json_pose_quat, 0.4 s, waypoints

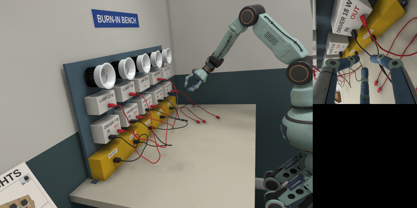R 575 -134 975, 67 43 -60, -61 -15 -78, 28, tips 0 -22 146, 19 11 146, -19 11 146. Base. Camera 174 1262 1298, 40 -88 -27, -92 -38 -13
{"arm": {"position": [0.575, -0.134, 0.975], "rotation": [0.411, -0.738, 0.507, -0.174], "gripper": 0.028, "thumb": [0.000, -0.022, 0.146], "index": [0.019, 0.011, 0.146], "middle": [-0.019, 0.011, 0.146]}, "base": [0.000, 0.000, 0.000]}

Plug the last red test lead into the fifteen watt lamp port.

{"arm": {"position": [0.533, -0.093, 0.954], "rotation": [0.396, -0.876, 0.254, -0.109], "middle": [-0.019, 0.010, 0.146]}}
